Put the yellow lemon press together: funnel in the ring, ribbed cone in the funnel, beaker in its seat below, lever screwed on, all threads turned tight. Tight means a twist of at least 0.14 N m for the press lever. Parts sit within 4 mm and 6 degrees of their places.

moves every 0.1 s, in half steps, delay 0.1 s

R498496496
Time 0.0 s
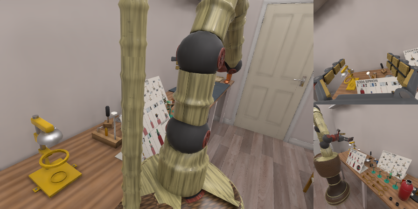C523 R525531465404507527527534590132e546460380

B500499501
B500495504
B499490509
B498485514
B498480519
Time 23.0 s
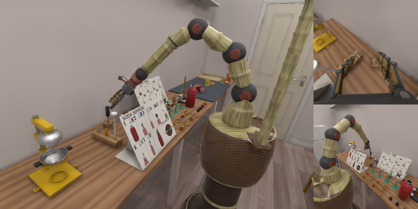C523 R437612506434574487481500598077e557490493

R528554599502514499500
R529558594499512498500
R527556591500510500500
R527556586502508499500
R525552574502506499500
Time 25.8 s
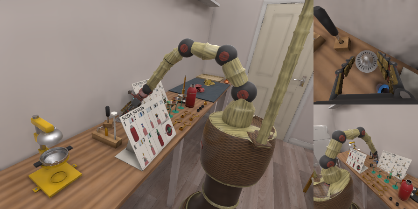C523 R443650543434575496495500600077e549518513

R490514498501500502460
R494508496500500500460
hold
R501496497500500500460
R504498498501500502460
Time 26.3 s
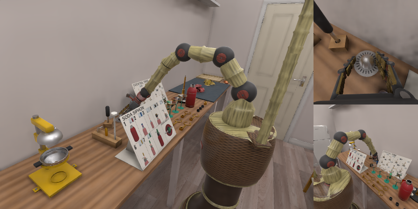C523 R441653543433575496495500600061e547521513

R504498498501500502460
R503498497500500500490
R503498497500500500490
R503498497500500500490
hold
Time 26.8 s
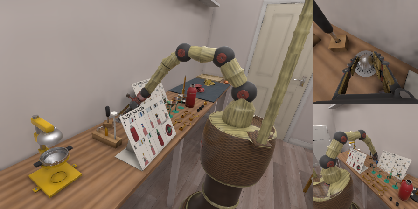C523 R441653543433574496495500600050e547521513

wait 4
R502486495
R503472492
R504446483500502500500
R508428473
R512412456500502500500
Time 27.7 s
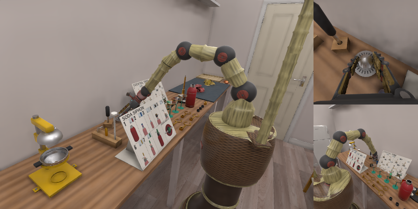C523 R441647541433574497495500600050e550514510

R513406443500504500500
R515406431500504500500
R516410424500504500500
R518412423500506500500
R518410423500506500500
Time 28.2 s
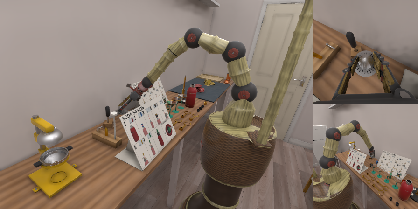C523 R445625526433574500499500600050e559495496

R516412420500504500500
R515414418500504500500
R512420415500506500500
R509424412498506501500
R503432408498506501500
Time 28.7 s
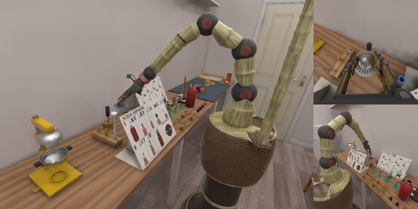C523 R448604505432574504505499600050e570479482

R499438403500506500500
R494450398499504498500
R490458398499504498500
R483470397499506498500
R479476394
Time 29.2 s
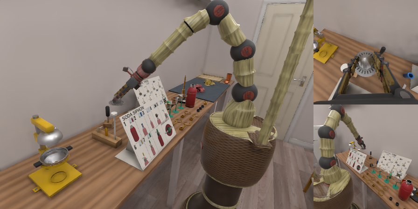C523 R446590480433574507510499599050e571469469

R479486392498504501500
R476488391498504501500
R477502393498506501500
R477510393
R480524396498504501500
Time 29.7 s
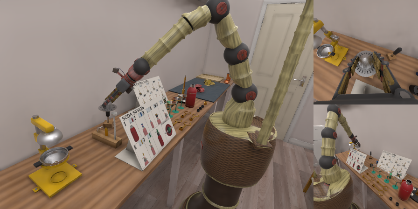C523 R440588454434575510515499599050e567470459

R483528397
R491540400500502500500
R495550405500502500500
R502560410
R505568418
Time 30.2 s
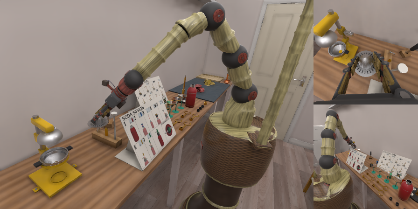C523 R436600425435575513518499598050e557482442

R511576424
R513580427
R516582430
R518586434
R519586436499498503500
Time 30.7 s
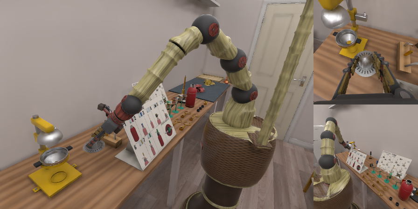C523 R438619407435575513518499598050e551493431

R519588438
R519584442
R515578448
R511566463
R510556476
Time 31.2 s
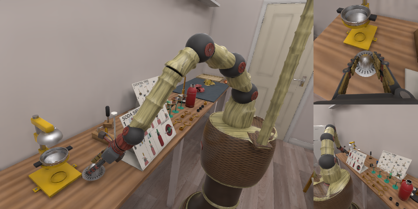C523 R442644390434575512518499598050e545513417

R508540492
R506526498
R503510501
R503504503
hold
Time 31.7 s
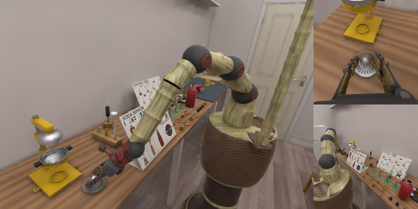C523 R442653387434574512517500598050e543518415

hold
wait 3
R504496505
R505496507
hold
hold
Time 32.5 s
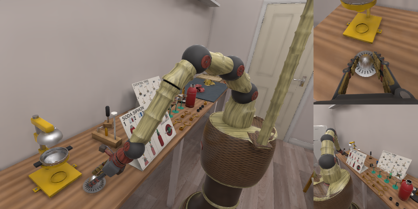C523 R443653388434575512517500598050e543518415

hold
R503496503500500500528
hold
hold
hold
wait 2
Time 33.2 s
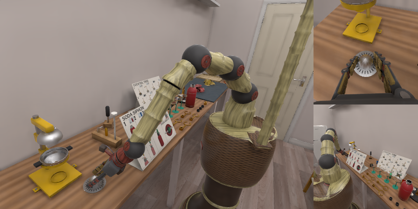C523 R443653388435575512517500598059e543518415

hold
hold
hold
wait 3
R503494503500500504500
R503492503502500510500
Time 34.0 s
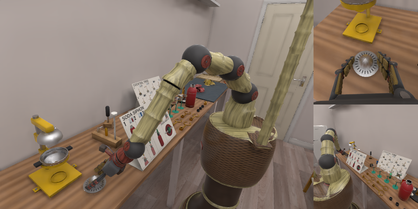C523 R443653388434575512517500598078e543518415

R505490502503500518500
R506490500504500526500
R508494499505500533500
R506496500506500536500
R506500500506500534500
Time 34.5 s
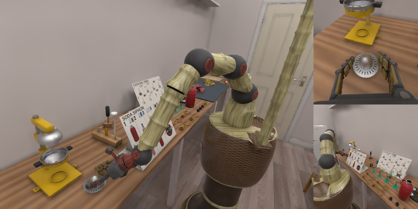C523 R444652388421559514517500598078e546524411

R507504501503500529460
R505504502502500521460
R505502502501500513460
R503498501500500506500
hold
